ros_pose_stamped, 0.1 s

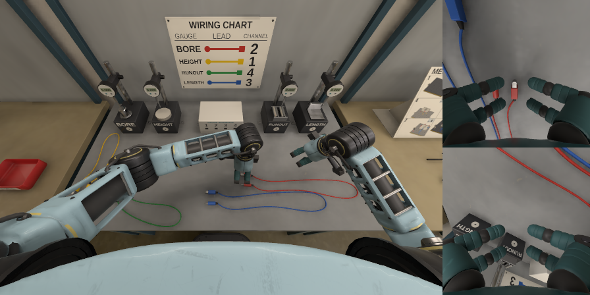R 423 -311 117, 41 -7 -91, -43 87 -26, 29, tips 19 -22 109, 19 23 109, -19 23 109, -19 -23 109. L 383 -78 35, -1 0 -100, 100 -6 -1, 30, tips 19 23 109, 19 -23 109, -19 -23 109, -19 23 109. Base. Head 0 57. Camera 123 -2 618, 54 0 -84, 0 -100 0
right_pose: {position: {x: 0.4231, y: -0.3112, z: 0.1166}, orientation: {x: -0.242, y: 0.947, z: -0.086, w: 0.193}}
right_gripper: {position: 0.0287}
right_thumb: {thumb_x: 0.0186, thumb_y: -0.0223, thumb_z: 0.1089}
right_index: {index_x: 0.0186, index_y: 0.0227, index_z: 0.1092}
right_middle: {middle_x: -0.0186, middle_y: 0.0228, middle_z: 0.1092}
right_ring: {ring_x: -0.0186, ring_y: -0.0227, ring_z: 0.1091}
left_pose: {position: {x: 0.3828, y: -0.0782, z: 0.0351}, orientation: {x: -0.730, y: -0.684, z: 0.003, w: 0.002}}
left_gripper: {position: 0.0300}
left_thumb: {thumb_x: 0.0186, thumb_y: 0.0227, thumb_z: 0.1090}
left_index: {index_x: 0.0186, index_y: -0.0234, index_z: 0.1094}
left_middle: {middle_x: -0.0186, middle_y: -0.0235, middle_z: 0.1094}
left_ring: {ring_x: -0.0186, ring_y: 0.0234, ring_z: 0.1094}
base: {forward: 0.0000, left: 0.0000, turn_left: 0.000}
head: {pan: -0.002, tilt: 0.999}

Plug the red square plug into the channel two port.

right_gripper: {position: 0.0285}
right_thumb: {thumb_x: 0.0186, thumb_y: -0.0224, thumb_z: 0.1090}
right_index: {index_x: 0.0186, index_y: 0.0218, index_z: 0.1085}
right_middle: {middle_x: -0.0186, middle_y: 0.0222, middle_z: 0.1086}
right_ring: {ring_x: -0.0186, ring_y: -0.0218, ring_z: 0.1085}
left_pose: {position: {x: 0.3822, y: -0.0787, z: 0.0314}, orientation: {x: -0.730, y: -0.684, z: 0.003, w: 0.002}}
left_gripper: {position: 0.0299}
left_thumb: {thumb_x: 0.0186, thumb_y: 0.0228, thumb_z: 0.1090}
left_index: {index_x: 0.0186, index_y: -0.0226, index_z: 0.1089}
left_middle: {middle_x: -0.0186, middle_y: -0.0226, middle_z: 0.1089}
left_ring: {ring_x: -0.0186, ring_y: 0.0225, ring_z: 0.1089}
base: {forward: 0.0001, left: -0.0001, turn_left: 0.000}
head: {pan: -0.004, tilt: 0.998}
